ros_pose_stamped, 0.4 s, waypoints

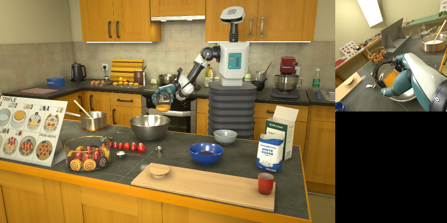R 519 -461 209, 86 2 -51, 7 -100 7, 76, tips 15 1 125, 21 91 126, 4 93 125, -13 91 122, -28 90 109. Base. Camera 2084 -346 557, -97 -6 -25, -6 100 -1
pose: {position: {x: 0.5190, y: -0.4608, z: 0.2091}, orientation: {x: 0.868, y: 0.046, z: 0.494, w: 0.014}}
gripper: {position: 0.0757}
thumb: {thumb_x: 0.0147, thumb_y: 0.0014, thumb_z: 0.1246}
index: {index_x: 0.0211, index_y: 0.0913, index_z: 0.1256}
middle: {middle_x: 0.0040, middle_y: 0.0930, middle_z: 0.1255}
ring: {ring_x: -0.0129, ring_y: 0.0913, ring_z: 0.1217}
little: {little_x: -0.0275, little_y: 0.0899, little_z: 0.1090}
base: {forward: 0.0000, left: 0.0000, turn_left: 0.000}

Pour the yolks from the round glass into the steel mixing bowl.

pose: {position: {x: 0.4592, y: -0.5409, z: 0.2021}, orientation: {x: 0.870, y: -0.082, z: 0.472, w: 0.116}}
gripper: {position: 0.0611}
thumb: {thumb_x: 0.0162, thumb_y: 0.0302, thumb_z: 0.1236}
index: {index_x: 0.0203, index_y: 0.0760, index_z: 0.1259}
middle: {middle_x: 0.0043, middle_y: 0.0837, middle_z: 0.1253}
ring: {ring_x: -0.0128, ring_y: 0.0869, ring_z: 0.1218}
little: {little_x: -0.0274, little_y: 0.0899, little_z: 0.1091}
base: {forward: 0.0000, left: -0.0003, turn_left: 0.000}
